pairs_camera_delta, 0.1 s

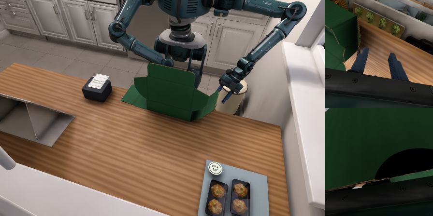R -46 -45 1092, -36 89 27, 82 44 -36, 3. L 301 -51 1048, -50 77 39, 86 49 12, 45. Base. Camera 1621, 3 -66 -75

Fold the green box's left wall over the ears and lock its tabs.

R: position x=+1 y=+4 z=+5 rotation rx=-1.3 ry=-0.4 rz=-0.4 grip=+1 | L: position x=-26 y=-21 z=-15 rotation rx=+1.3 ry=+0.8 rz=+0.0 grip=+1 | base forward=+0 left=+0 turn_left=+0.0
